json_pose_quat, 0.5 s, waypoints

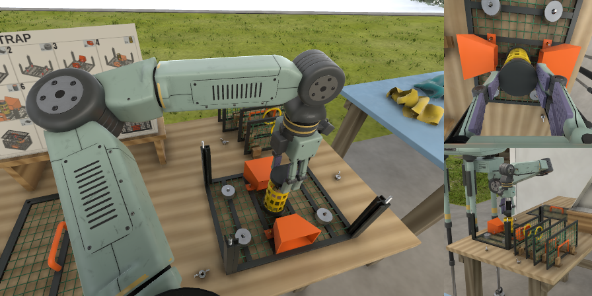R 467 -300 150, 1 0 -100, -100 8 -1, 56. Base. Head -24 44. Camera 231 -33 550, 66 -29 -69, -41 -91 0
{"arm": {"position": [0.467, -0.300, 0.150], "rotation": [0.002, -0.678, 0.735, -0.004], "gripper": 0.056}, "base": [0.000, 0.000, 0.000], "head": [-0.420, 0.766]}

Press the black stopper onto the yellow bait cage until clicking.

{"arm": {"position": [0.468, -0.300, 0.120], "rotation": [0.000, -0.678, 0.735, 0.001], "gripper": 0.044}, "head": [-0.422, 0.766]}
